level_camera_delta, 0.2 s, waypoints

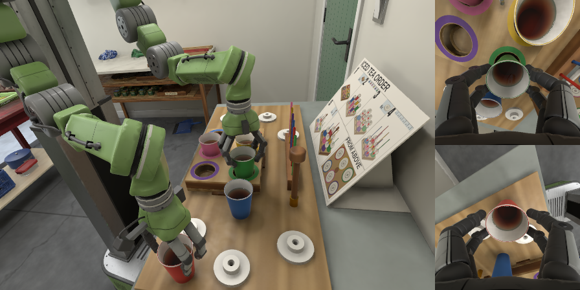R -137 434 284, 0 100 0, -81 0 59, 69, tips 19 -44 147, 18 41 146, -18 41 146, -18 -41 146. L 22 411 542, 0 100 0, 97 0 24, 54, tips 19 35 146, 18 -34 146, -18 -32 146, -18 33 146. Base. Camera 524, -7 55 83, 99 12 0

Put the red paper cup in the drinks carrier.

R500502500500500500491t500505500i500495500m500495500r500505500 L500511500499500500485t500489498i500515497m500513498r500484497 B500500500
